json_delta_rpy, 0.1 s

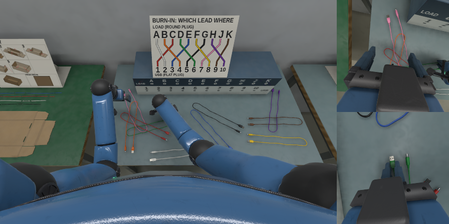R 513 -38 16, 10 -36 -93, -96 -28 0, 14. L 544 259 161, 37 0 -93, 0 -100 0, 94. Base. Head 0 62. Camera 94 0 863, 47 0 -88, 0 -100 0

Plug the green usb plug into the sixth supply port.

{"right": {"grip": 0.00}}
